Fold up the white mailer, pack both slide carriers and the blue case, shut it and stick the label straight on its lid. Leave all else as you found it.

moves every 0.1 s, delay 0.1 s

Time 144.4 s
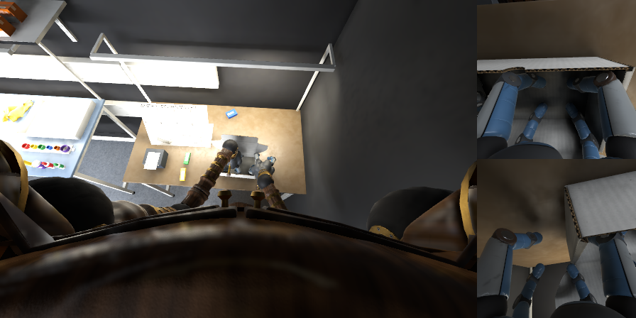C570 R534764344505573568448444564080t500449679i557498679m498548680r449500679e564668207 L487775342500600500422500438063t500541676i542501676m500458676r459500676e442674253 E502569

R499498502508497494500m513502499
R499499502502496493500i485498497m507502499
R502500503495497496500i486499497m495503499
R503501502490499499500i486500497m490502500
R503502501487499500500i485500497m491502500
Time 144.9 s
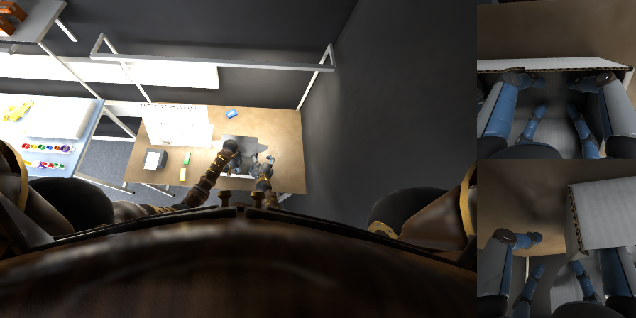C570 R534764344506570571442444559082t500449679i555498679m508550679r449500679e565669208 L487775342500600500422500438063t500541676i542500676m500458676r459500676e443674253 E502569

R502502500487499500500i485499497m496501500
R502501499491500500500m496500500
Rm497498500
R503501499498500499500m497497500
Rm496496500
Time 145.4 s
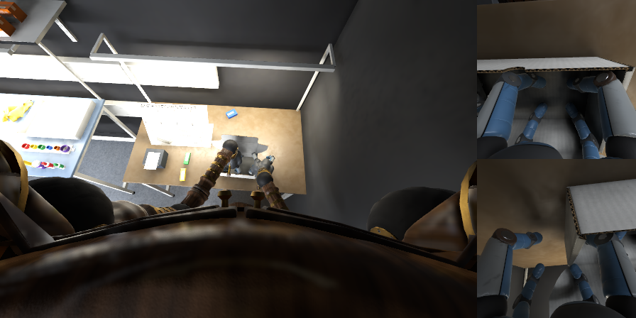C570 R533764343505579561442452566086t500449679i551501679m501554679r449500679e566670211 L487775342500600500422500438063t500541676i542501676m500458676r459500676e443674253 E502569

Ri488496496
R504503499495501500500m497495500
R504506499492502501500m496495500
R505508499490502501500i490495496m497494500
R505510499489502501500m497493500
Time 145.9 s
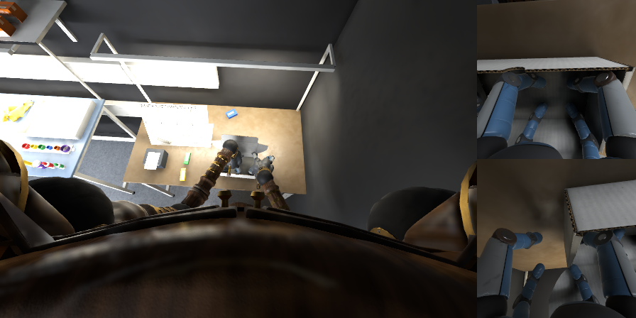C569 R533765343503583556444455569088t500449679i548501678m499556678r449500679e567670214 L487776342500600500422500438063t500541676i542500676m500458676r459500676e443674254 E502569

R505511499491502500500i492495497m498491500
Ri494495497
Ri495496498m500489501
Ri496495498m500488501
R506510500t500502500i498497500m501496501r502500500
R505507499497503499500t500504499i494499499m501492499r506500499
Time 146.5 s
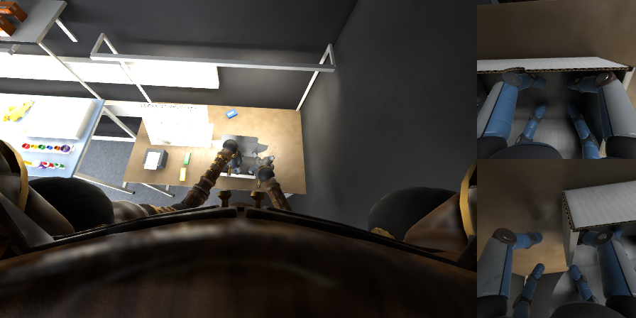C569 R533765343502584554445456571088t500449679i548500678m499556679r449500679e567670215 L487776343500600500422500438063t500541676i542500676m500458676r459500676e443674254 E502569

R503503499500506500500t500505499i494500499r507500499
R500499499502507501500r506500499e499499498
R499495499504507502500i494499499m499491498
R498491499506507503500t500502499i493500498m498491498r503500499
R496488499506506502500t500506499i489500498m499491498r506500498
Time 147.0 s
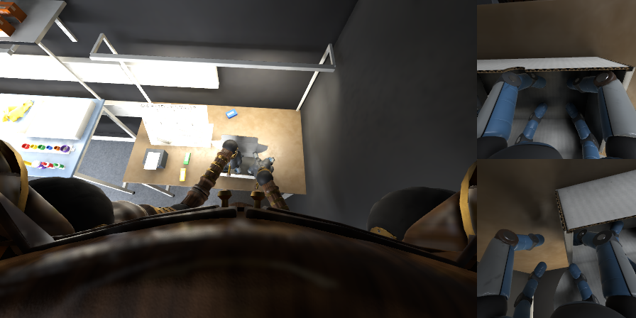C570 R532763342504580560455448572076t500454678i545500678m500549677r456500677e566669210 L486775342500600500422500438063t500541676i542501676m500458676r459500676e442674253 E502569

R496480497499501500500t500506499i489500498m500492499r507500498
R497473494490497499500t500506499i490500497m500492498r508500498
R500475492486498501500t500506499i489499497m500492498r508500498
R502483490485501504500t500507498i490499497m500492498r508500498
R505492489485504507500t500507498i492500498m500492498r508500498
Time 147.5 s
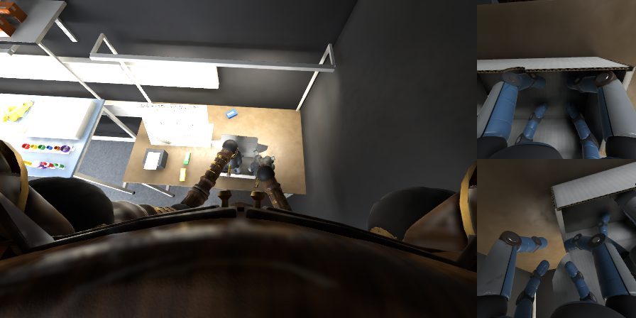C570 R532752338502588547456458580054t500464676i531500674m500537675r468500674e567669210 L486776342500600500422500438063t500541676i542501676m500458676r459501676e442674253 E502569

R509499489486506509500t500497503i506500504m500505504r494500504
R516503493486507510500t500497504i505500505m500502504r495500505
R524504499486508510500t500498503m500496503r496500504
R532505509487508510500t500503501i499500502m500493501r502500502
R539507516487508510500t500505500i496500500m500496500r504500500
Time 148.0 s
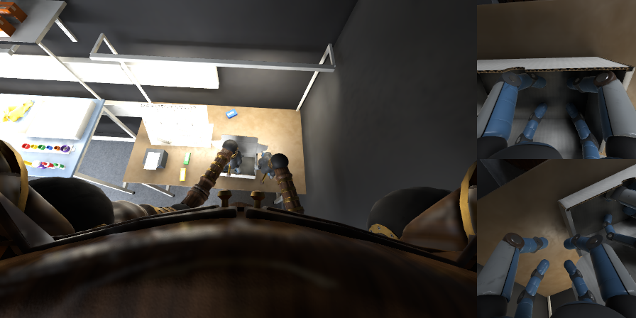C570 R542753336491596525474474593050t500464679i533500679m500534678r465500679e564671217 L487776342500600500422500438063t500541676i542501676m500458676r459500676e442674253 E502569

R543507522487507510500t500505500i496500500m500496500r505500500
R542505527487507510500t500505500i495500500m500496500r505500500
R533500531487508510500t500505500i496500500r505500500
R520493533487508510500t500505500i495500500m500496500r505500500
R503486535487508509500t500505500i496500500m500496500r505500500
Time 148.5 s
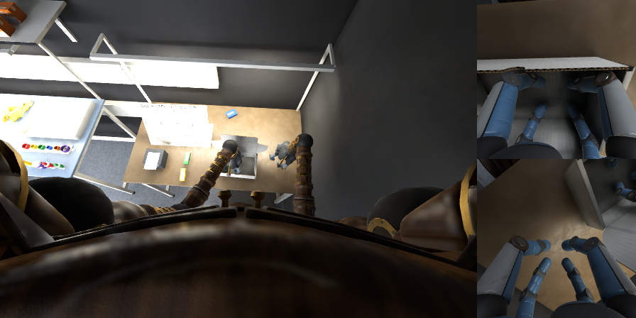C570 R560754350474596504492494599037t500473679i527500679m500529679r472500679e561675246 L486776342500600500422500438063t500541676i542501676m500458676r459501676e442674253 E502569

R489480536487508509500t500505500i495500500m500496500r505500500
R480475537487508509500t500504500m500495500r505500500
R475474536487508509500t500505500i495500500m500495500r505500500
R467483522492505506500i496500500m500495500r504500500
R461494504497502503500t500502499i496500498m500496498r505500498
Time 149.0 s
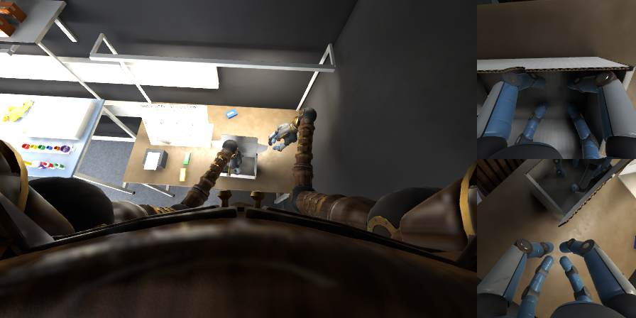C570 R549743367458590488505516599022t500480679i521500679m500522679r479500679e560671273 L486776341500600500422500438064t500542676i542501676m500458676r459501676e442674252 E502569

R466500489499500504500t500510495i485500492m500486493r515500492
R477500482498500507500t500504500i496500500m500496500r504500500
R488501478497500510500r501500502
R494502474497500512500t500500503i502500504m500502504r498500504
R495502473499500510500t500502501i497500501m500498501r503500501
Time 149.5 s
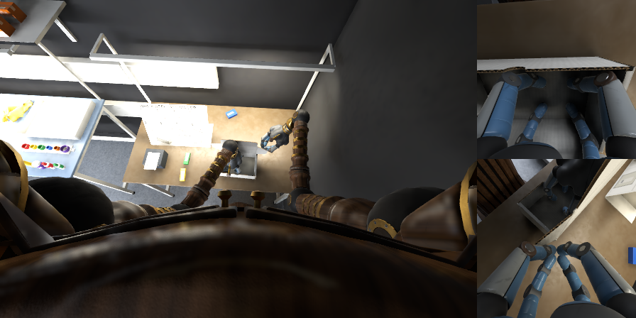C570 R538743358446583484502521598011t500486678i515500679m500517679r485500679e559672267 L486776341500600500422500438064t500542676i542501676m500458676r459501676e442674252 E502569

R492502473501501507500t500503501i495500500m500496500r505500500
R485502476507503505500t500504501i494500500m500494500r506500500
R481502478513504503500t500503501i494499499m500495500r506500499
R481502483517505501500t500504500i494498499m500494499r507499498
R484501489518506500500m501493498r506499497
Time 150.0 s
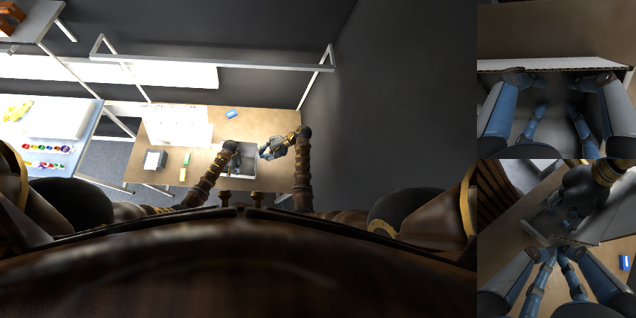C570 R531744347439580500507505600004t500490680i510502680m499514681r488501681e561675244 L486776341500600500422500438064t500541676i542501676m500458676r458501676e442675252 E502569

R485500493518506500500t500513493i482498489m501481489r520499488
R486500495518506499500t500522485i469498478m501468478r534499477
R486500497518506498500t500528480i461498469m501461470r541499469
R486500498518506496500t500527481i462498470
R487499499517507493500t500524483i465499473m501465473r537500472
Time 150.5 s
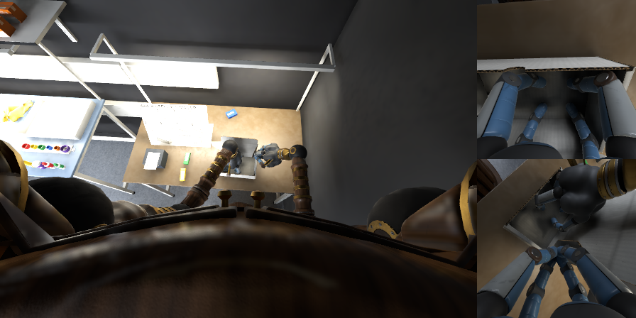C570 R525744346443576531517473595000t500492679i509502680m499511680r490501680e563672221 L486776342500600500422500438064t500542676i542501676m500458676r458501676e442674253 E502569

R487499500517507492500t500518488i473499481m500473481r528500480
R486499502517507492500t500512492i482499488m500482488r519500488
R485499505516507491500t500505496i492500494m499491494r510501494
R485499510514506492500t500503498i495500497m499495497r506501497
R486498515511505494500i495501497r507502496
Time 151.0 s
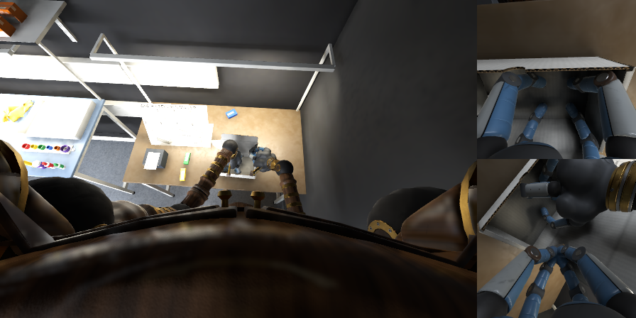C570 R518744349460571558521446581002t500490679i510502679m498512680r488501681e562669209 L486776342500600500422500438064t500541676i542501676m500458676r458501676e442674253 E502569

R490497519507503497500i495501497r507501496
R494497522504501499500t500504497m500495497
R497499520
R499500514r507501496
R502500496m500495497
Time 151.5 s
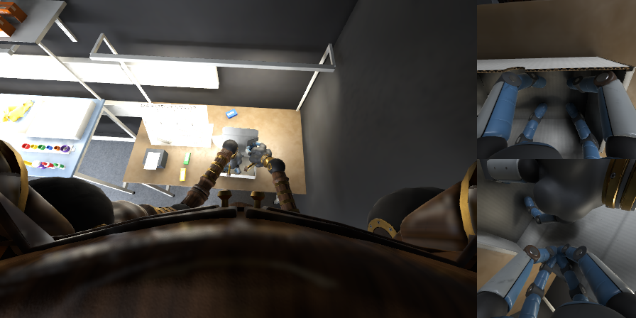C570 R516743358463568563522440577003t500490679i511502679m499512679r488501680e560671214 L486776342500600500422500438064t500541676i542501676m500458676r458501676e442674253 E502569

R505499479499500500500
R509500475495498503500t500503498m500495497
R513501482489495507500i495500497
R515502490486493509500
R515501494485493509500
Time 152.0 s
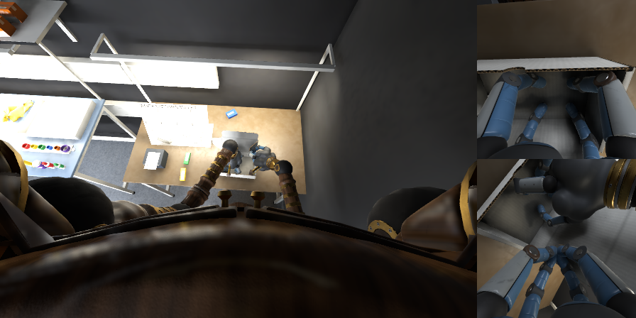C570 R521743348454572552521453585004t500490679i511502679m499513679r488501680e564670211 L486776342500600500422500438064t500541676i542501676m500458676r458501676e442674253 E502569

R515500497484493507500m501495497
R514500498483493506500r506500496
R513499499483493506500
R513499499483493506500r506500497
R509499500489496504500
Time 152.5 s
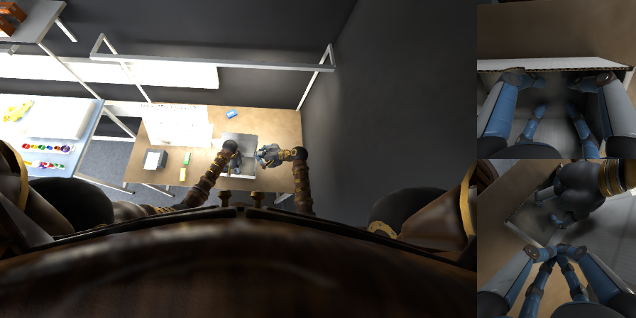C570 R529743346440577523514482597004t500490679i511502679m499513679r488501680e563673227 L486776342500600500422500438064t500541676i542501676m500458676r458501676e442674253 E502569

R503499501495498502500
Rt500497500i501500500m500502500r499501500
R499500499t500501500i499500500m500499500r502501500
R499500499500500499500t500501500
Rt500501500
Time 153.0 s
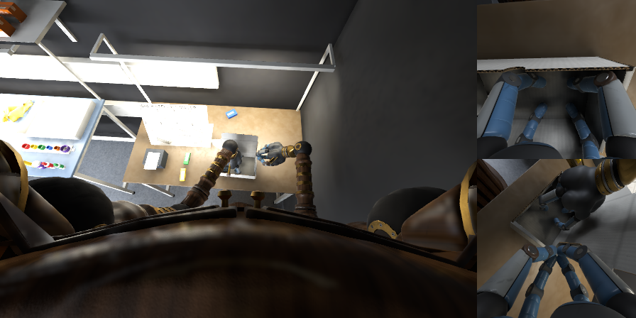C570 R530743346439577519513487598006t500489679i512502680m499514680r487501681e563674230 L486776342500600500422500438064t500542676i542501676m500458676r458501676e442674253 E502569

Rt500502499m500497499
Ri497500499m500496499 L497501495
Rr503501498 L497481494t500507503i506499503
R500499490t500495499i504500499m500502498r496501498 L495461495t500501501i500500501m500500501r500500501
R502499471m500502498 L492451495499498499500t500490497i487500496m500514496r514500496
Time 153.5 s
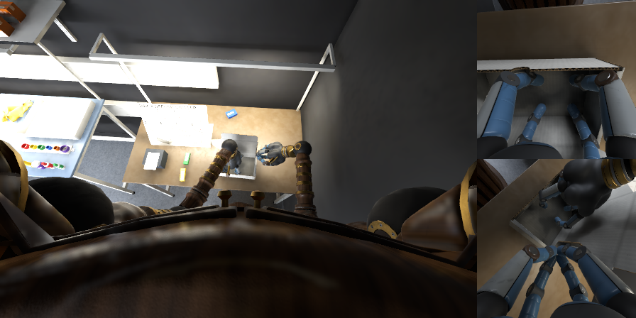C570 R530743343439577518513487598006t500488679i512502680m499514680r487501680e563674227 L486767339500600500422500438076t500548679i547500679m500453678r453500679e441675247 E502569

R502500461501499499500t500494500i506501499m500504499r494501499 L484455494498496498500t500484495i477500492m500523492r523500492
R499500465502497497500i504500500r496500500 L473464495497493497500t500499501i499500501m500500501r500500501
R494500475502495494500t500496500i505499500m500504500r496499500 L464472497495490497500t500502503i504500504m500495504r495500504
R489500485503493491500i503499500 L460476500494489496500t500502502i503500503m500498503r498500503
R485501493504490488500t500496500i504499500m501504500r496499500e508499496 L458479503494489496500t500501501i502500502m500498502r498500502
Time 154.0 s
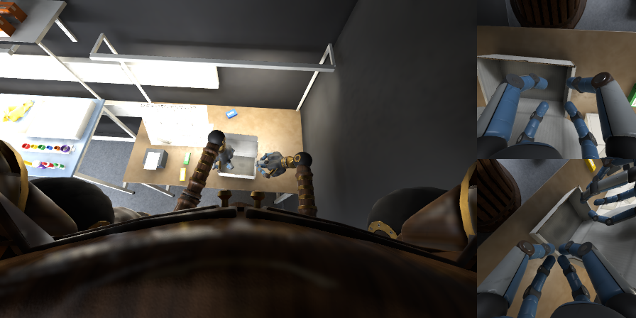C570 R529743329445582517505482598018t500481678i519502679m499519678r481501679e565670214 L471748338507600495432501427059t500540678i539500678m500461678r461500678e437675243 E502569

R482501497504489487500 L457480505495488496500t500499500i499500500m501500500r501500500
R481500498504489486500t500496500i504499500m501505500r496500500 L457481509496488496500t500493498i490500497m500509497r509500497
R481499498505489486500m500503500r497500500 L456482512496489496500t500499500i499500500m500501500r501500500
R482499498505489486500t500496500i505499500m500505500r496500500 L456485516497489496500t500497501i498500501m500502501r503500501
R482500499504489486500 L457487520498489496500t500498501i499500502m500500502r501500502
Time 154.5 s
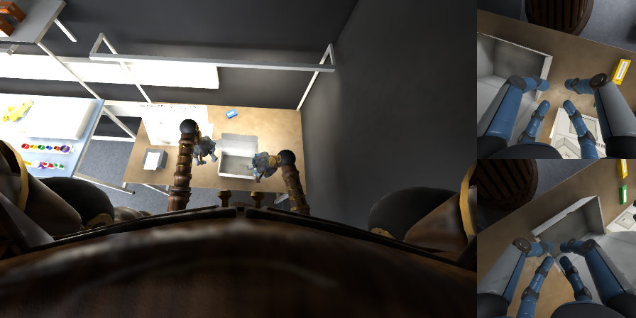C570 R520744327464592515478476595029t500476678i524500679m500524678r476501679e569671215 L448738344517598490449500414053t500537678i535500678m500465678r465500678e437675246 E502569

R481500500504489486500t500496500i505500500m500505500r496499500 L463490523497489496500m500503501r503500501
R481501500505489486500i503500500 L472493527496489497500t500495500i495500500m500504500r504500500
R482501499505489486500t500495500i505500500m500505500r495499500 L483498529496489497500i495500500m500505500r505500500
R482500499505489486500r496500500 L495502529495489496500t500496500i495500500m500505500r505500500
R482500500504489486500t500495500i505500500m500505500r494500500 L507506531493489496500t500495500i495500500m500505500r505500500
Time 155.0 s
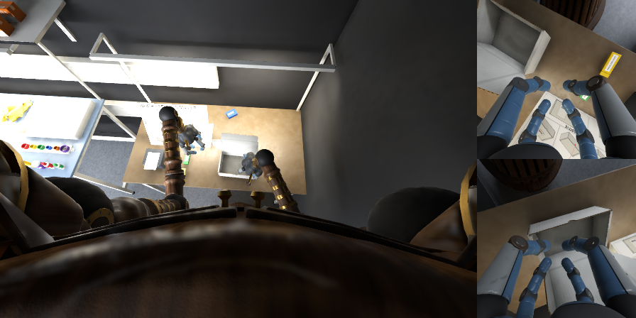C570 R511744327486597519453477585042t500469678i530500679m500530678r470500679e569672221 L436736358528595487468497405041t500531679i529500679m500470679r471500679e438673265 E502569

R482502501504489486500r496500500 L517510533493489496500i496500500m500505500r505500500
R485507509501490488500t500497500i504500500m500503500r496500500 L524513534493489496500t500496500i495500500m500505500r506500500
R490517522496492492500 L527514534492488496500t500495500i496500500m500505500
R496526531493495496500 L523511527493490497500
R501533530492498499500 L512505513t500495498i492500496m500508496r509500496
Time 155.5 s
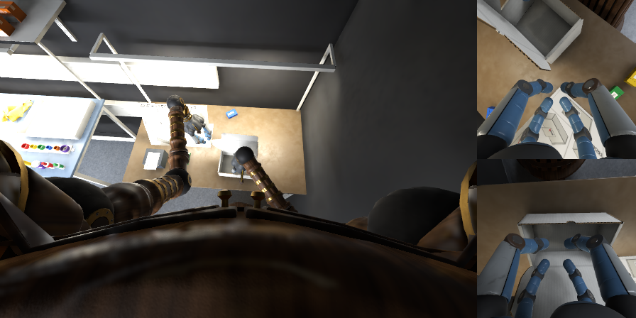C570 R504752336501599516436489576049t500465678i535500679m500534678r465500679e561675238 L447743376539590479487483402027t500523679i523500679m500477679r478500679e439666288 E502569

R503537522495500500500 Lt500499500i499500500m500501500r500500499
R502540513498500501500 L501499497
R502537506 Lr496500502
R502529503
R501522501 L508499497t500499500i499500500
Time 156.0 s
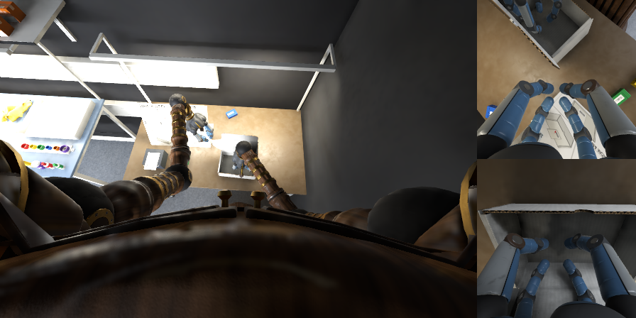C570 R505772344501599510435493576050t500465678i535500679m500534678r465500679e555674250 L448743376539590480488484402024t500522679i521500679m500479679r478500679e439666288 E502569

R501517500 L524499492500500499500t500495497i492500496m500508496r507500496
R501511499 L532500486499500498500t500499500i498500500m500502500r502500500
Ri498500500m500497499r503500499 L526500481498500495500t500497501i497500501m500504501r504500501
Rt500504499i492499497m500491496r510500496 L514500478496500491500i499500502
Rt500508497i487498495m500484493r516500493 L504500476494500489500t500497501i496500500m500504500r504500500
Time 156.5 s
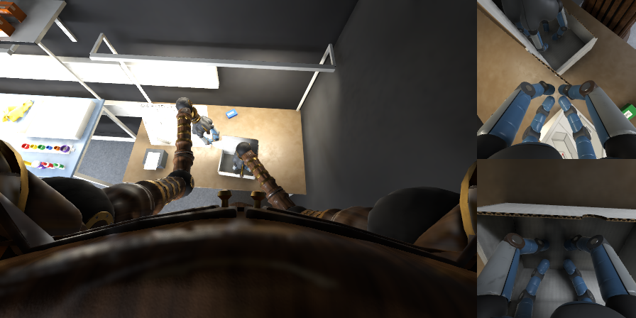C570 R505775345501600509435494576044t500468676i532501677m500531677r468500677e554674252 L459743369545586477486482403015t500517678i517500679m500483679r482500679e441668283 E502569

Rt500509497i485499494m500485493r516500493 L499501474495500490500t500496501i494500500m500506500r506500500
Ri491500496m500491496r509500496 L500501473497499492500t500496501r506500500
Rt500490506i513500506m500514506r486500506 L505501472502498493500t500496501i495500500m500505500r506500500
R500504499t500485508 L512501472509496494500t500497501i494500499m500506499r507500499
Rt500482509m500514506 L515500475514495495500t500495500i494502499m500507499r507500499
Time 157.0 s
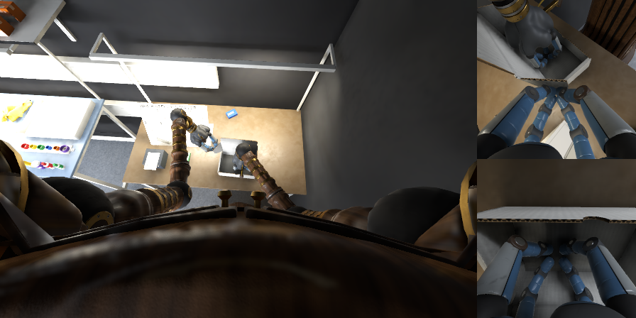C570 R505776344501599510435493576034t500476673i524499674m500529677r471500677e555674251 L462743355558579481487485402004t500511680i511498680m499487681r487500681e439672267 E502569

Rt500481509i514501506 L514500482517495496500t500491495i487502493m501515492r515500492
Rt500480509i514501506 L512500489518494496500t500481488i473502482m501530481r530500480
Rt500479509i515501506 L512500493518494497500t500472481i461502470m501541469r541500468
Rt500478508i515502505 L512500494518494498500t500473482
Rt500477508i515502505 L513500495518494499500i463501471m501539470e488497454
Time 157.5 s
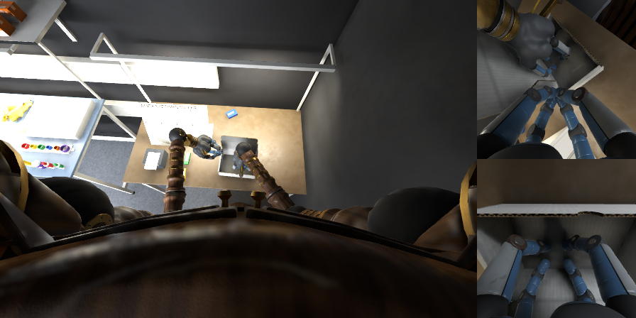C570 R504775345501599510436492576043t500472676i531499677m500534679r466500678e555674252 L469743351562578512497517402000t500508679i509498679m499490680r490500680e436675240 E502569

Rt500476508i515502506 L513499495518493501500t500476484i466501474m501536473r537500473
Rt500476508 L513499497518493504500t500482488i474501481m500528480r529499480
Rt500476507i513502505 L514499498517493505500t500489493i483500489m500519488r520499488
Ri513502505r499501501 L515499500517493505500t500495496i492500495m500510494r510499494
Rt500478507 L516499504517494505500t500498498i496499497m499506496r507499496
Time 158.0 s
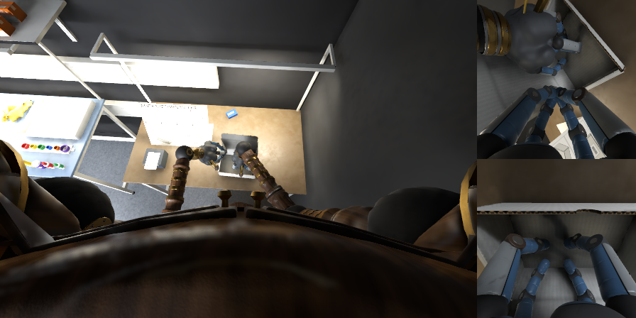C570 R504774346500600510436493576049t500466678i535499679m500534679r465500679e555674253 L475743351553574542506546412001t500509679i510498679m498489680r489500681e431671220 E502569

Rt500479506i512503504 L517498509515494504500r507499496
Rt500480506 L516498513511496503500
L512498518
Rr501500499 L509498519502499500500m500506496r507499495
Rt500481505 L506499517
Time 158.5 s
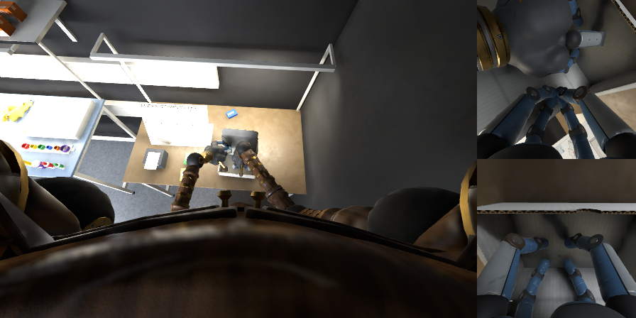C570 R504774346500600510436493576050t500465679i535500679m500534679r465500679e554674253 L481743359547568556508560420002t500510679i511498679m498489680r488500681e432672220 E502569

Rt500482505i511503504 L500500505r507500496
L494499486i495500497
Rt500483505 L488499476497501499500
Rt500484505 L484500482491504497500
L484500491486506495500
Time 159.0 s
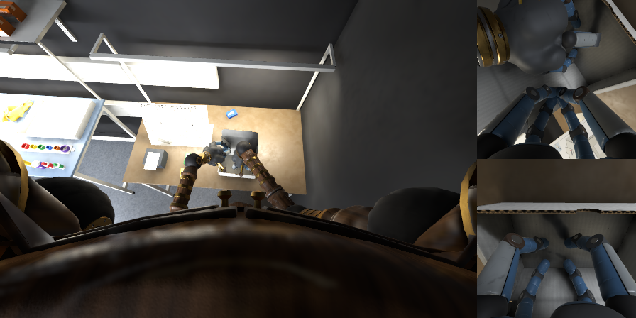C570 R504774346500600510435493576050t500465678i535501679m500534679r466500678e554674254 L477743354550570551508555417002t500510679i511498679m498488679r488500680e431671218 E502569

Rt500485505i510502504 L484500496484507494500m500506497
L485500499483507495500t500497498
Rt500486505 L486499501482507497500
L486499501482507497500i495500497r507500496
Rt500487505 L486499501482507497500t500497498m500505497
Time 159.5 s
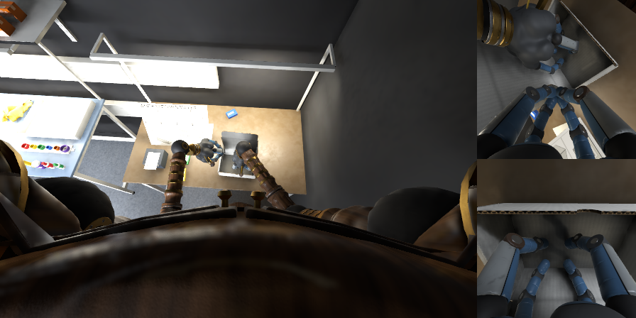C570 R504774346500600509435493576050t500465678i535501679m500534679r466500678e554674253 L469743351561576522501527404003t500510679i511498679m498488680r488500680e433674234 E502569

L489498501485506498500
Rt500488505i510501504 L495498501m501505497r506501497
hold
Ri509501504 Li496500498
Rt500489504 Lt500497498
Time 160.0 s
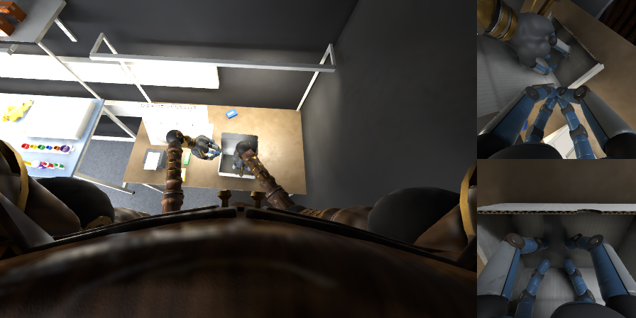C570 R504774345501600509436493576050t500465679i535501679m500534679r466500678e554674253 L465743351564577508496514401003t500511679i511498679m498488679r488501680e435675243 E502569

Ri509500504 Lr506500497
R503511495t500489504 L500498500m500505497
R502510494505500499500t500490504 L492485501t500499498i498500498m500503497r504500497
R501509494510500499500 L484468502500501501500t500503499i503500499m500498499r498500498
R500508493512500499500i509500504 L485457502501504504500t500507500i507500500m500493500r493500499
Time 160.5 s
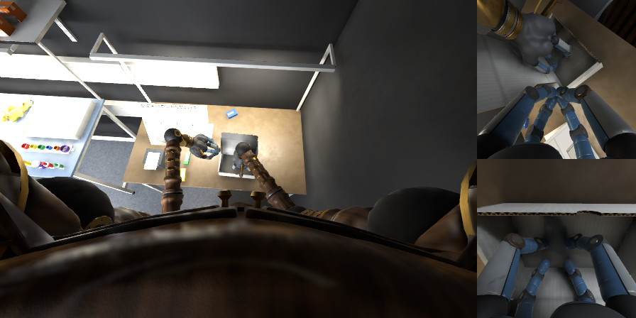C570 R504774345501599514435490575050t500465679i535500679m500534679r466500678e556674250 L462736352563577508496514401005t500512678i512498678m498487678r487501679e435675243 E502569

R500508494512500499500 L493451503503507507500t500507501i507500501r493500500
R500508494512500500500t500492503 L502451505504509510500i506501501m500494501
R501508494512500500500 L508454506505511512500t500503500i504501500m501496500r497500500
R501508495512501500500i509500503 L513460507506512512500i502501500m501498500r499500500
R501508495511501500500t500493503 L516465508507512512500t500502500i502500500m501498500r499500500
